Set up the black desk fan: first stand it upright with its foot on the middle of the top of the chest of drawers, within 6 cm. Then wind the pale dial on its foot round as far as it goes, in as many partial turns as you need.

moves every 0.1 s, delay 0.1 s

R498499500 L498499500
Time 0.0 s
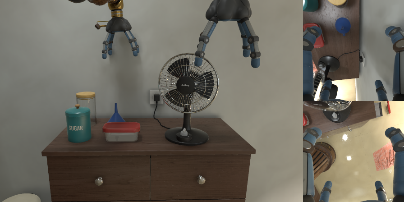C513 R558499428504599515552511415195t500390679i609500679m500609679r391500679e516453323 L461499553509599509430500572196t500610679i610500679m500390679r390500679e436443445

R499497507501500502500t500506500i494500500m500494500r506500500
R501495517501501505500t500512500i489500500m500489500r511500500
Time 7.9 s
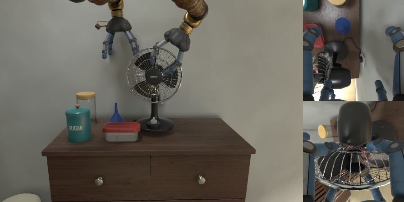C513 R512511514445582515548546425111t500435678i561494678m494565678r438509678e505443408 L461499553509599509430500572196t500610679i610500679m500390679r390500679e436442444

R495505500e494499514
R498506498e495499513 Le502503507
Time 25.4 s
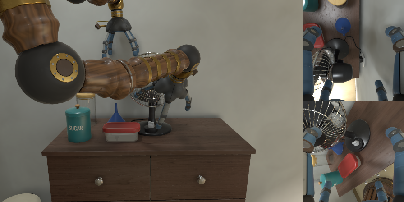C513 R512547473479566572484571431195t500390679i610500679m500610679r390500679e456504345 L461499553509599509430500572196t500610679i610500679m500390679r390500679e436443445

hold
hold
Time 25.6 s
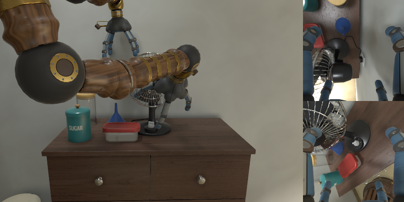C513 R512547473479566572484571431195t500390679i610500679m500610679r390500679e456504345 L461499553509599509430500572196t500610679i610500679m500390679r390500679e436443445

hold
hold
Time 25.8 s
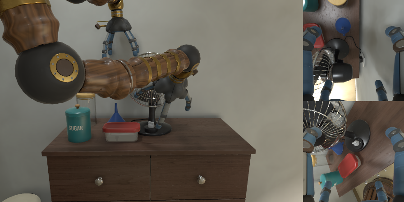C513 R512547473479566572484571431195t500390679i610500679m500610679r390500679e456504345 L461499553509599509430500572196t500610679i610500679m500390679r390500679e436443445

hold
hold
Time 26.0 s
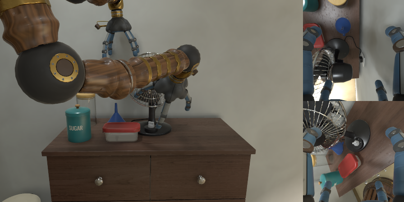C513 R512547473479566572484571431195t500390679i610500679m500610679r390500679e456504345 L461499553509599509430500572196t500610679i610500679m500390679r390500679e436443445

hold
hold
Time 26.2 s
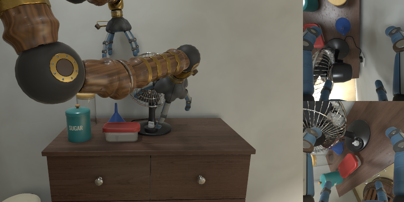C513 R512547473479566572484571431195t500390679i610500679m500610679r390500679e456504345 L461499553509599509430500572196t500610679i610500679m500390679r390500679e436443445

hold
hold
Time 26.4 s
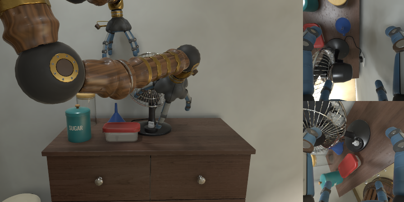C513 R512547473479566572484571431195t500390679i610500679m500610679r390500679e456504345 L461499553509599509430500572196t500610679i610500679m500390679r390500679e436443445

hold
hold
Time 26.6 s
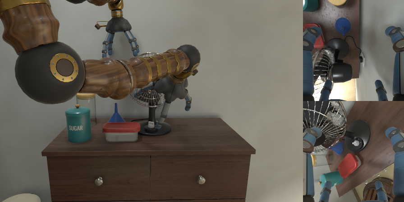C513 R512547473479566572484571431195t500390679i610500679m500610679r390500679e456504345 L461499553509599509430500572196t500610679i610500679m500390679r390500679e436443445

done
